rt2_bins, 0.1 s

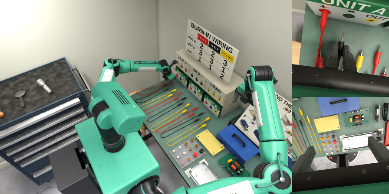R 644 -95 1216, 0 0 -100, 0 -100 0, 110. L 701 542 849, 40 0 -92, 1 -100 0, 11. Base. Camera 1 -417 2004, 29 60 -75, 86 -50 -7

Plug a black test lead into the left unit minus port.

0 128 128 128 128 128 128 0 132 127 128 128 128 128 240 128 128 128
